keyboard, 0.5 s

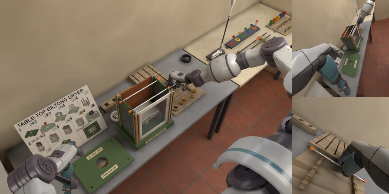R 178 1236 1186, -17 96 21, -63 -27 73, 2, tips 21 44 153, 29 67 154, 6 67 154. L -252 814 373, 0 100 0, -7 0 -100, 119, tips 22 14 152, 30 -130 154, 6 -130 154. Base. Camera 1241, 0 75 66, 100 0 0

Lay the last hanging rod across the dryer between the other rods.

R> a17 r75 s4 x2
